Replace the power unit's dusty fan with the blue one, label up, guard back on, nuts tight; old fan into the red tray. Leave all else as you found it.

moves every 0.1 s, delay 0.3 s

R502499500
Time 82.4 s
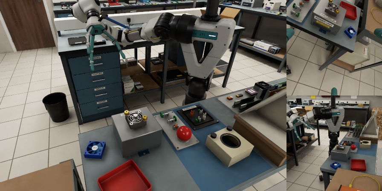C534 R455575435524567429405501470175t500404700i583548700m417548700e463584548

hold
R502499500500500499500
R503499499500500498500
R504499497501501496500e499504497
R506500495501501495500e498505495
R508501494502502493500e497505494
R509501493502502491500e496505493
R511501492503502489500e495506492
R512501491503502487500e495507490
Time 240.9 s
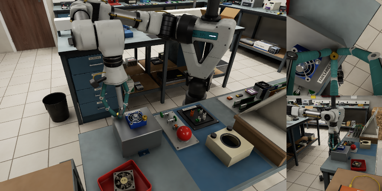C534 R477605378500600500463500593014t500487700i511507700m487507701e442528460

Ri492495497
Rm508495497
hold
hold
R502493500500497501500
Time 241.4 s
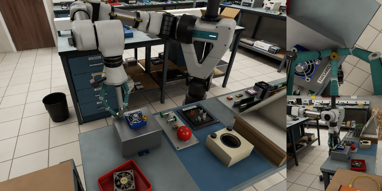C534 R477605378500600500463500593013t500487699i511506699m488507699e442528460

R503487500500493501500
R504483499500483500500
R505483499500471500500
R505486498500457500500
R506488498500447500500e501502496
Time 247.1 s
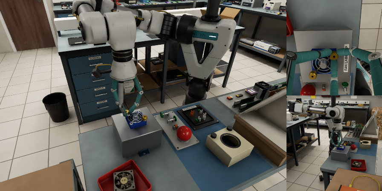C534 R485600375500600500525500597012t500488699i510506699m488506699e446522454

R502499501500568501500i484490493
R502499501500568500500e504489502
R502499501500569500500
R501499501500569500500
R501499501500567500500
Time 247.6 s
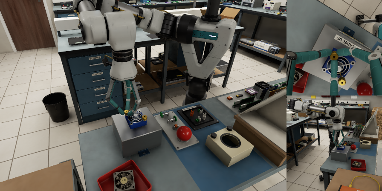C534 R485600375500600500596500528012t500488699i510506699m488507699e447517455

R502499500500559500500
R502499500500549501500e505489501
R501499500500531501500
hold
R501499501
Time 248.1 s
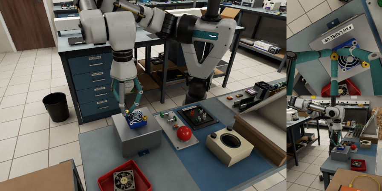C534 R485600375500600500575500434012t500488699i510506699m488507699e450512455

hold
hold
R501498500500500500500t500509497i486493495m512491495
Rt500503499i495498498m504497498
R501497500t500499500i501500500m500501500
R501497500500498500500t500499500i501500500m499501500
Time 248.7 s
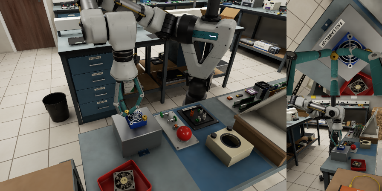C534 R485600375500600500555501417012t500488699i511506699m489507699e451510455

R501496500500487500500t500498500i501500500m498501500
R501496500500472500500t500498500i501501500m498501500
R501497500500454500500t500497500i503502500m497501500
R501499500500442500500m498501500
R502499500500435500500e494512500
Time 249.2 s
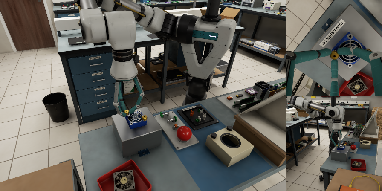C534 R485599375500600501559501419017t500486699i513507700m487508699e451510455

R502499500500432500500t500499500i501501500m499500500
R502499501500431500500t500498500
R502499501500431500500
R501499500500432500500t500499501
R501498500500432500500e496510500
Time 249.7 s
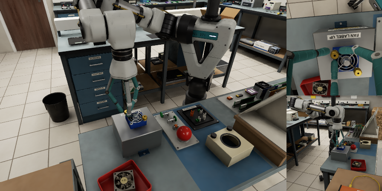C534 R485599375500600500599500489023t500483699i516509700m484510699e449514455

R502499500500431500500
R502499500500431500500
R502499500500431500500
R501499500500432500500e496510501
R501499501500432500500
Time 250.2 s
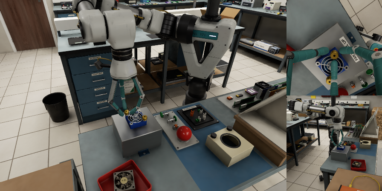C534 R485599375500600500561500580025t500481700i516509700m484509699e447520455

R501499501500431500500
R502499500500431500500
R501499500500431500500e497508501
R502498500500431500500
R502498501500431500500
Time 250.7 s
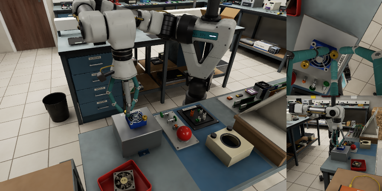C534 R485599375500600500462500593025t500481700i516509700m484509699e445524454

R502499501500432500500
R501500501500432500500e497509501
R501499500500431500500
R502499500500431500500
R502499500500431500500
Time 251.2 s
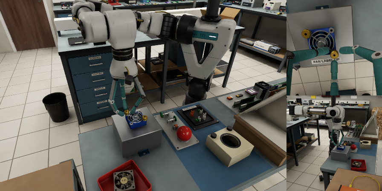C534 R485599375500600500401500515025t500481700i516509700m484509699e444528453

R501499500500432500500e498508500
R501499500500431500500
R502500500500433500500t500504500i497498500m502499500
R502501500500440500500t500506500i495497500m504498500e498507501
R501502501501454500500t500506500i495497500m504498500
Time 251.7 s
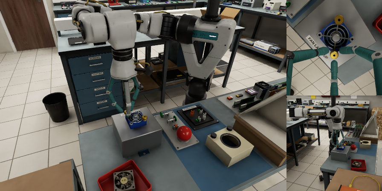C534 R485599375500600500437500423025t500481700i516509700m484509699e443531453

R501500501500483501500t500506500i495497500m504498500
R501500500500514501500t500501499i499499499m504498500
R501499500500541501500t500503499i497498499m501499500
R501499500500557500500t500508497i491495496m506496497e500495503
R502499500500565500500t500514496i483492494m512492495
